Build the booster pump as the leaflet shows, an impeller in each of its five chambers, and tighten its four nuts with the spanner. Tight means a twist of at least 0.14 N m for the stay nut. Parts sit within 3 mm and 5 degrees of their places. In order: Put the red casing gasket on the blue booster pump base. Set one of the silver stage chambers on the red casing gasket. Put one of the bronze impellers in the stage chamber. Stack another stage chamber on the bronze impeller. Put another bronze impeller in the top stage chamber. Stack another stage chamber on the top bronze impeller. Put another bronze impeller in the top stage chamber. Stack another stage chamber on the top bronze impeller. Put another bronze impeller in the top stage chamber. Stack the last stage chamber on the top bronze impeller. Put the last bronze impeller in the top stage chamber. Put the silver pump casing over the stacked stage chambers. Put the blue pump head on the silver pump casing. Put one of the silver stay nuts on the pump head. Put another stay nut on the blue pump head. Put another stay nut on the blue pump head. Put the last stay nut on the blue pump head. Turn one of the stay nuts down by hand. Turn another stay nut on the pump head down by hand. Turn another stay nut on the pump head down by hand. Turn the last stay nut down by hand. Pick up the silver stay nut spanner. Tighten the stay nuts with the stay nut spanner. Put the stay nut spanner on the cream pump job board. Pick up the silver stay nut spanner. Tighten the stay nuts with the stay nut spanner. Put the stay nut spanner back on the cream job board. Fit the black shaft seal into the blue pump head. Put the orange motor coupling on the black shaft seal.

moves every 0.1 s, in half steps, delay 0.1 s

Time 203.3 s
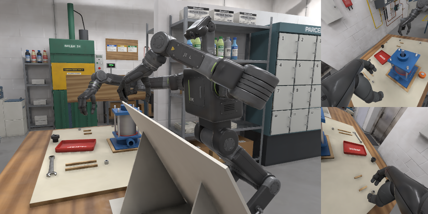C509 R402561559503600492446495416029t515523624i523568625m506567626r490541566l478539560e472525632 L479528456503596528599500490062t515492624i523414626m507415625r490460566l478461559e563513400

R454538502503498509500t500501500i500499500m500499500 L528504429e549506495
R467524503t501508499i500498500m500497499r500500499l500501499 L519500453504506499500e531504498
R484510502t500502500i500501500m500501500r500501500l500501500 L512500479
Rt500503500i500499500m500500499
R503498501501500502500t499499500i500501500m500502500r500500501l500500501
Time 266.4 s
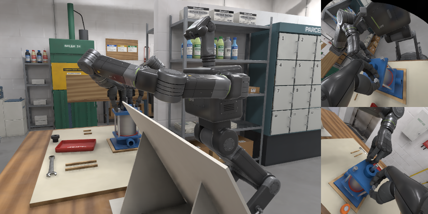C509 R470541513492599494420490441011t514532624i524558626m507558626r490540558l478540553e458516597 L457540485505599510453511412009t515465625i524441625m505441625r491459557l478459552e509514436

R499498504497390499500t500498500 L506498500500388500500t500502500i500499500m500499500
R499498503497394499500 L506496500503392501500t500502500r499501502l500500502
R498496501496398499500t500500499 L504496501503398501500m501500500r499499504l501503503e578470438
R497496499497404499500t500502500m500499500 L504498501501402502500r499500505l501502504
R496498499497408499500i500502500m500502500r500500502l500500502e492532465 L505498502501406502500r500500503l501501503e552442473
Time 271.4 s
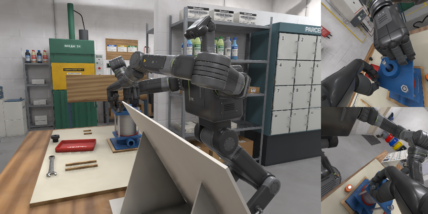C509 R470541513505600492551490414005t514536624i524556626m506556625r491540563l479539556e461530605 L458541485492600505583510446006t516464624i524443625m506442625r490460563l479461557e535503412

R504498501498592501500t503510497r499500497l500500498e510472547 L499498498502592499500m500505498r500500497l500500498e461538520
R506500500500594500500t502510497r499500497l500501498 L499498498500596500500l500500498
R506500498499598498500e495478493 L499496498500600500500r500499497l500500498
R506500498500604500500i498494498m500495498r500501497l500501498 L499498498500604500500
R505500496500610500500 L499498498500610500500r500499498l500499498
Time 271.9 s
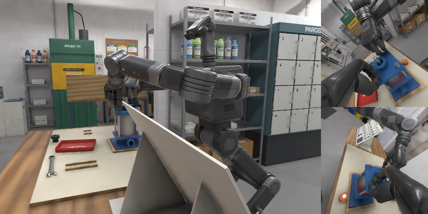C509 R470541513497600490476490403004t513536623i524555626m506556625r490540559l479540553e462524613 L457541485498600509520510403006t516463624i524443625m506442625r490460559l479461554e525512418

R505500496500616500500t503509498m500496498r500501499 L497498499500616500500t500493498
R505498496500590500500t502504499i499498499m500498499 L500496500502588499500t500497499i500502499m500502499l501500500e432486590
R503498497t501500500i500501500m500501500r500499501l500500501e491468450 L502496499500544500500t500501500i500499500m500499500r500500501l500501501
Rt501499500i500502500e498478488
R504500499503498501500t501499500i500503500m500502500e500480506 L504498499498498501500t500502500i500498500m500498500
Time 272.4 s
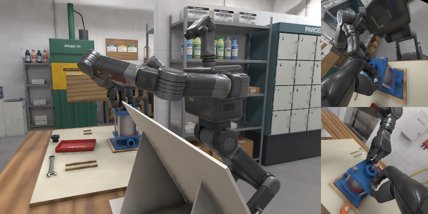C509 R470541513491599493416489446006t512535624i524554625m507556625r490541557l478540552e458516596 L457541485506599510448511415007t516464624i524442625m506442625r490459558l479460552e508512437

Rt501499500i500503500m500503500e500488506 Lt500502500i500498500m500498500
Rt500497500i500503500m500504500
Lt500500499
Rt500497499 Lt500501500i500498500m500499500r500500502l501500502
Ri500502500m500501500r500500501l500500501 Lt499501501r500501504l501500503
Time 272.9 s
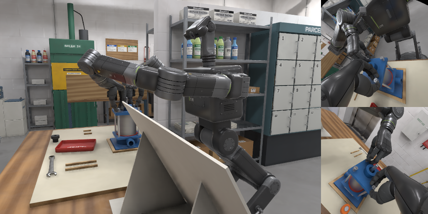C509 R471541513491599494417489445013t512532624i524559626m507561625r490540558l478540552e458513597 L457541485505599509449511415012t516466624i524440625m506439625r490459559l478461553e508512437

R501498502500486500500t502501500i500503500r500500503l501498503 L503498501500486500500t499502501l501501503
R502496506500446500500t502501501r500499504 L503498501500444500500r500500504l501501503
R503496508499406498500l501498503e524528604 L504498501500406500500r500499503l500500502e570508409
R501496508500390500500r500500502l500500502e529526604 L506496500500390500500m501500500r500500502l500500502
R499494504498390501500r500500502l500500502 L507494502501392502500r500500502
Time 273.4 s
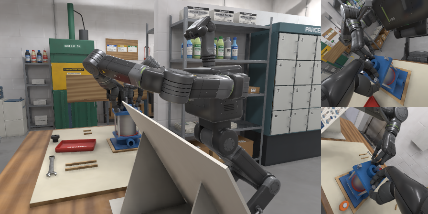C509 R471541513494600493438491422015t514531624i524562626m507562625r490539562l479538556e460517607 L457541485503600510478510403015t515468624i524438625m506438625r490460564l479462557e515513428

R499494503497398499500r500500502 L504496501501396502500l500500501e582472433
R496496501497402499500r500500502l500500502 L504498501503402501500l500499501
R496496499497406499500e493550469 L504496501503406501500e558446467
R497498499497410499500r500501501e487560441 L506496504501410502500
R500500500499412498500r500501501l500501501 L504496505501412502500
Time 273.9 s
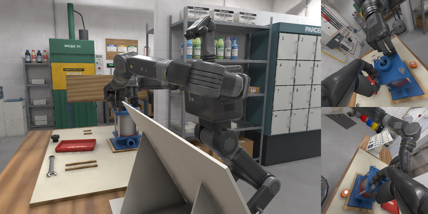C509 R470540514501600490518490402015t514532624i524562626m507562625r490539564l478538558e463524613 L457541485495600508559509420015t515468624i524438625m507438625r490460566l479461559e533506413

R500500500500414500500t501501500i500498500m500499500r500501501 L504498505501414502500t500499500i500502500m500502500e503462508
R499498498498410501500t501504500i500494500m500495500r500500501 L504498505501410502500t500495500i500505500m500505500e478494514
R499498498498404501500e491504446 L501498504500406500500m500505500e452520527
R499498498501412502500t500504500i499494500m500495500e489490410 L499496503501412502500t500496500i500505500m500506500
R499496498503446501500t500499500i499494500m500501500 L499494503501444502500t500499499i499501499m499502499e461502529
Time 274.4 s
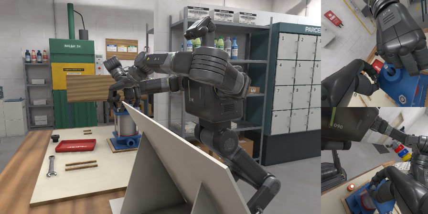C509 R470541514509599493580488441009t515534624i524558626m507559626r490540566l478539559e459530595 L458541485490600502598510481009t515465624i524442626m507441626r490460566l479461559e532499415

R503498501503492501500t500499500m500498499 L501496502500490500500t501493498i499502499m499502498r500500499l500500499
R502498506501546502500t500505499i499497499m500498499 L504500501499544498500t502488496i499503498m499503497r500500497l500500497e524514479
R502498506501582502500t501510497i499496497m500494498r500500497l501500497 L504498499499582498500l501500497e547492466
R503498503500596500500t501510497i499496497 L501498497500594500500i499504499r500500497e546496469
R503498503498596501500t502510497i499494497m499493497r500500497 L499496498501594502500t500490497i499506498m500504498r500500497l501499498
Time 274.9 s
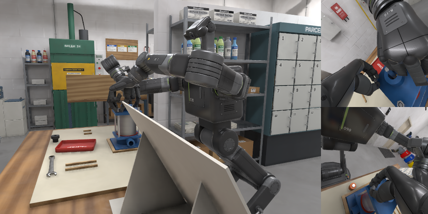C509 R470541514508600494578490439006t515536624i524555626m507559626r490540565l478539559e459530595 L458541485491600502597509478007t516464624i524442625m506443625r490460563l479461557e532500415

R505498502498592501500r500500497l501501498 L499496498501590502500l501499498
R505498502498592501500m499492497r500500497l501501498 L499496498503590501500m500504499r500500497l500500498
R504498501497592499500r500500497l500500498 L499496498500592500500r500500497l500500498
R504498501497594499500r500500497l500500498 L500496500500594500500
R504498501500598500500e499478503 L498498501500598500500t499491497r500499498l500499498e434530547
